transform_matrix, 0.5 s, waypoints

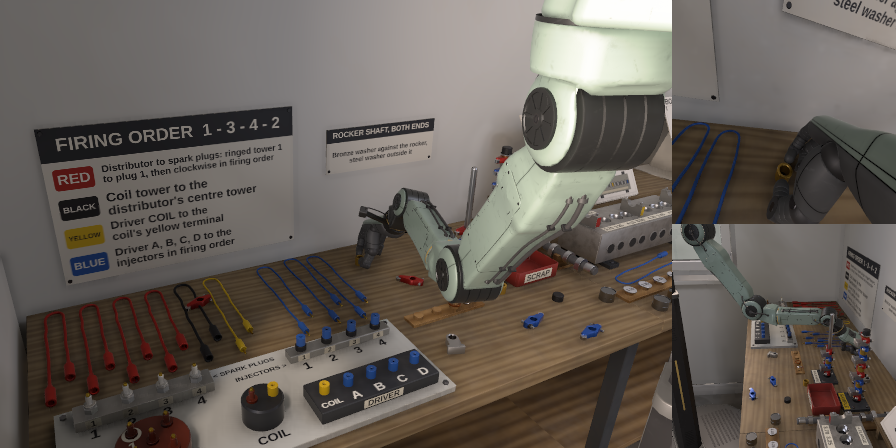R 665 -418 810, 25 23 -94, 67 -74 0, 16, tips 22 31 128, 23 81 130, 8 52 90, -13 48 80. Base. Camera -68 649 1501, 55 -72 -41, -79 -61 2
matrix: 0.694 0.675 0.252 0.665 0.632 -0.738 0.235 -0.418 0.344 -0.004 -0.939 0.810; gripper: 0.016; thumb: 0.022 0.031 0.128; index: 0.023 0.081 0.130; middle: 0.008 0.052 0.090; ring: -0.013 0.048 0.080
base: 0.000 0.000 0.000

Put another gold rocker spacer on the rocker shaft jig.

matrix: 0.689 0.679 0.254 0.666 0.637 -0.734 0.233 -0.417 0.344 0.001 -0.939 0.804; gripper: 0.007; thumb: 0.022 0.037 0.129; index: 0.024 0.072 0.131
base: 0.000 0.000 -0.001
